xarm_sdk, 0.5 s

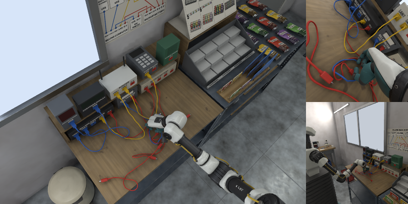R 557 -345 837, 0 -2 -100, 98 18 0, 4, tips 18 33 106, 18 60 107, 7 44 74, -10 40 66, -21 39 59. Base. Camera 327 85 1967, 26 -44 -86, -82 -57 5
arm.set_servo_cartesian([557.2, -344.8, 837.2, -179.9, 0.9, 100.3])
arm.set_gripper_position(35)
arm.move_thumb(17.5, 33.0, 106.3)
arm.move_index(18.3, 60.5, 107.4)
arm.move_middle(6.5, 43.6, 74.3)
arm.move_ring(-9.9, 40.2, 65.9)
arm.move_little(-21.5, 39.1, 59.4)
base.move(0.0, 0.0, 0.0)

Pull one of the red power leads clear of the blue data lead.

arm.set_servo_cartesian([544.3, -343.4, 837.1, -179.9, 0.8, 100.3])
arm.set_gripper_position(37)
arm.move_thumb(17.5, 32.2, 106.6)
arm.move_index(17.9, 60.6, 107.9)
arm.move_middle(6.5, 43.6, 74.8)
arm.move_ring(-9.9, 40.2, 65.8)
arm.move_little(-21.3, 39.2, 59.4)
base.move(-0.1, 0.1, 0.0)
